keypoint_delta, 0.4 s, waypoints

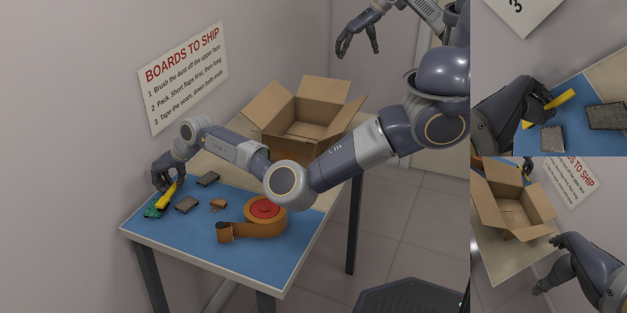R 351 572 1377, 0 100 0, -100 0 -8, 96, tips 15 -12 123, 21 106 124, 4 106 125, -13 107 122, -28 104 102. L -241 753 978, 0 100 -1, 92 0 -40, 11, tips 15 -32 124, 21 -58 126, 4 -58 125, -13 -57 122, -28 -55 109. Base. Camera 788, -5 57 82, 100 9 0

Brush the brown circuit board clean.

R500500500 L490501467491499504512500495t500485495i499509497m500503499r500503499l500500500 B500500500
